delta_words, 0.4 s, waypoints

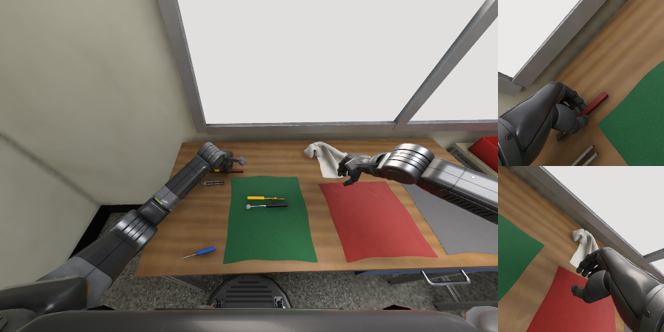R 337 473 353, -1 100 0, 1 0 100, 26, tips 15 27 125, 21 67 125, 4 67 125, -13 67 122, -27 70 109. L -94 589 487, 0 100 0, -18 0 -98, 9, tips 16 -35 124, 21 -60 126, 4 -58 125, -13 -55 122, -28 -55 110. Base. Head 0 49. Camera 1445, 0 76 65, 100 0 0

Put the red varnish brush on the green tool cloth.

R right 0t500500500i500500500m500500500r500500500l500500500 L right 1 up 27 tipaway 0 close 9t501486495i500510497m500503498r500502499l500500500 B500500500
